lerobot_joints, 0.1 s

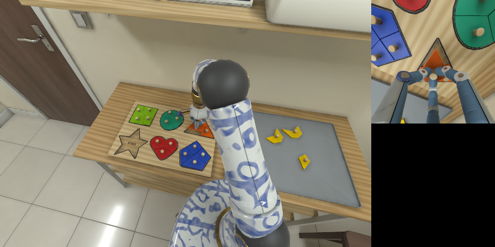R joints -39 41 -19 101 18 42 11, 491 201 835, -1 0 -100, 100 -1 -1, 8, tips 0 -12 146, 11 6 146, -10 6 146. Torso joints 513. Base. Camera 10 166 1526, 56 11 -82, 20 -98 0
{"j1.pos": -38.7, "j2.pos": 40.6, "j3.pos": -18.5, "j4.pos": 100.9, "j5.pos": 18.4, "j6.pos": 41.8, "j7.pos": 11.1, "grip.pos": 6, "thumb_x.pos": 0.0, "thumb_y.pos": -11.6, "thumb_z.pos": 145.8, "index_x.pos": 11.2, "index_y.pos": 6.3, "index_z.pos": 145.8, "middle_x.pos": -10.1, "middle_y.pos": 5.8, "middle_z.pos": 146.1, "t1.pos": 512.9, "forward.pos": 0.0, "left.pos": 0.0, "turn_left.pos": 0.0}

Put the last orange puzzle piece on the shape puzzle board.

{"j1.pos": -38.5, "j2.pos": 40.4, "j3.pos": -18.5, "j4.pos": 101.1, "j5.pos": 18.5, "j6.pos": 41.7, "j7.pos": 10.9, "grip.pos": 0, "thumb_x.pos": 0.0, "thumb_y.pos": -4.7, "thumb_z.pos": 142.9, "index_x.pos": 2.1, "index_y.pos": 0.8, "index_z.pos": 140.8, "middle_x.pos": -0.2, "middle_y.pos": -0.2, "middle_z.pos": 140.1, "t1.pos": 512.9, "forward.pos": 0.9, "left.pos": 15.3, "turn_left.pos": 0.0}
